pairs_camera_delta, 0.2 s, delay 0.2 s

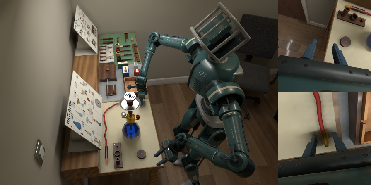R 13 63 1723, -1 71 70, -13 -70 70, 44. L 101 365 1267, -63 62 47, -18 -70 69, 44. Base. Camera 1291, 0 -70 -71

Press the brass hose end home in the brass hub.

R: position x=+0 y=+5 z=+5 rotation rx=+0.0 ry=-0.1 rz=+0.1
